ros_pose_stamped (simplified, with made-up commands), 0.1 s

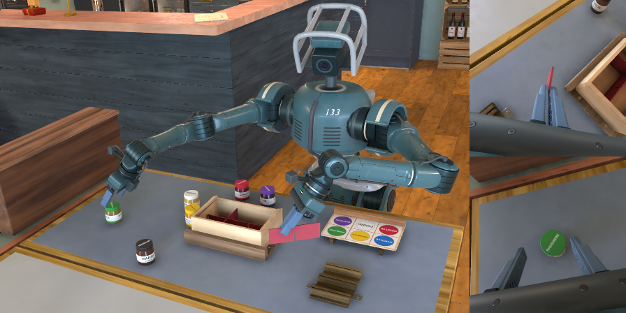R 677 -399 95, 14 -57 -81, -97 -22 -1, 69. L 583 185 133, 45 -39 -80, -66 -75 -1, 2. Base. Camera 1530 836 840, -70 -59 -40, -63 78 -5
right_pose: {position: {x: 0.6768, y: -0.3991, z: 0.0948}, orientation: {x: 0.743, y: -0.595, z: 0.242, w: 0.187}}
right_gripper: {position: 0.0693}
left_pose: {position: {x: 0.5833, y: 0.1852, z: 0.1325}, orientation: {x: 0.886, y: -0.338, z: 0.297, w: 0.108}}
left_gripper: {position: 0.0017}
base: {forward: 0.0000, left: 0.0000, turn_left: 0.000}

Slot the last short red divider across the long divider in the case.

right_pose: {position: {x: 0.6770, y: -0.3994, z: 0.0946}, orientation: {x: 0.743, y: -0.595, z: 0.242, w: 0.187}}
left_pose: {position: {x: 0.5675, y: 0.1307, z: 0.1316}, orientation: {x: 0.926, y: -0.209, z: 0.309, w: 0.067}}
left_gripper: {position: 0.0000}
base: {forward: -0.0001, left: 0.0000, turn_left: 0.000}
